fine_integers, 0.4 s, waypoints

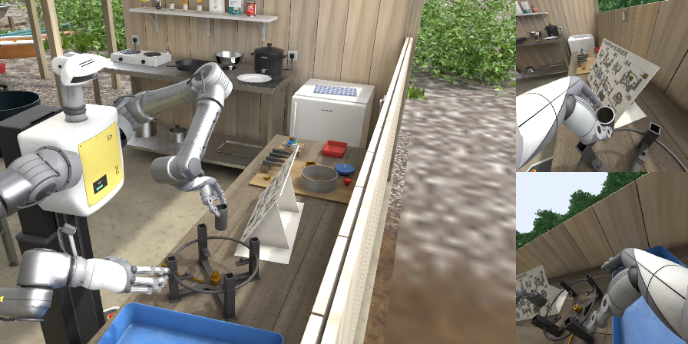R 431 -357 250, 20 84 -50, 97 -23 0, 104, tips 9 -10 133, 25 112 135, 7 113 135, -11 113 131. L 514 -2 219, 50 -2 -87, -5 -100 0, 21, tips 14 -25 134, 17 -75 135, 7 -48 68, -12 -47 60. Base. Camera 868 -1107 933, -19 87 -45, 97 22 3
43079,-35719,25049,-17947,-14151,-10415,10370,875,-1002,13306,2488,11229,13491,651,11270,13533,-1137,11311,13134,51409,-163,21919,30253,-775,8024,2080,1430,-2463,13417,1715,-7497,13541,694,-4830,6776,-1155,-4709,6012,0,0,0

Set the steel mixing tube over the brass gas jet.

43063,-35712,25066,-17949,-14157,-10416,10370,877,-993,13308,2491,11222,13493,654,11266,13535,-1140,11305,13136,52517,-9055,19913,29937,-1985,7964,593,1633,-4678,12809,1985,-5332,12857,695,-4809,6836,-1158,-4716,6014,13,0,-1
